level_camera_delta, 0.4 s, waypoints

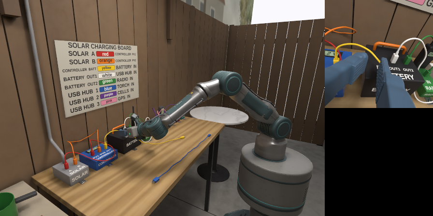R -192 382 908, -68 33 65, 70 2 71, 22. Base. Camera 513, 0 27 96, 100 0 0

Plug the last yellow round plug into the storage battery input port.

R617505595459522479500 B500500500
